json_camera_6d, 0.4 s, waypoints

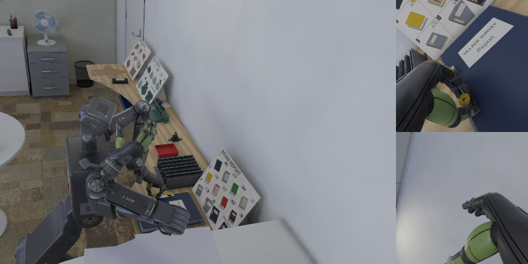R -206 -27 1220, 10 -89 44, 93 -7 -36, 96, tips 15 -12 123, 21 106 124, 4 106 125, -13 107 122, -28 104 102. L -223 325 1937, -10 85 51, -98 2 -21, 17, tips 16 -30 124, 24 -62 125, 6 -63 126, -10 -43 56, -22 -41 51. Base. Camera 2117, 10 -86 -50
{"right": {"position": [-0.206, -0.027, 1.220], "rotation": [-0.350, -0.442, -0.826, 0.932, -0.074, -0.355], "gripper": 0.096, "thumb": [0.015, -0.012, 0.123], "index": [0.021, 0.106, 0.124], "middle": [0.004, 0.106, 0.125], "ring": [-0.013, 0.107, 0.122], "little": [-0.028, 0.104, 0.102]}, "left": {"position": [-0.223, 0.325, 1.937], "rotation": [0.193, 0.519, -0.832, -0.976, 0.019, -0.215], "gripper": 0.017, "thumb": [0.016, -0.030, 0.124], "index": [0.024, -0.062, 0.125], "middle": [0.006, -0.063, 0.126], "ring": [-0.010, -0.043, 0.056], "little": [-0.022, -0.041, 0.051]}, "base": [0.000, 0.000, 0.000]}

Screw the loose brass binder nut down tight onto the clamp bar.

{"right": {"position": [-0.207, -0.028, 1.220], "rotation": [-0.350, -0.443, -0.825, 0.932, -0.075, -0.355], "gripper": 0.096, "thumb": [0.015, -0.012, 0.123], "index": [0.021, 0.106, 0.124], "middle": [0.004, 0.106, 0.125], "ring": [-0.013, 0.107, 0.122], "little": [-0.028, 0.104, 0.102]}, "left": {"position": [-0.222, 0.325, 1.938], "rotation": [0.500, 0.482, -0.720, -0.860, 0.183, -0.476], "gripper": 0.038, "thumb": [0.016, -0.019, 0.125], "index": [0.024, -0.073, 0.126], "middle": [0.006, -0.074, 0.125], "ring": [-0.010, -0.041, 0.058], "little": [-0.021, -0.039, 0.053]}, "base": [0.000, 0.000, 0.000]}
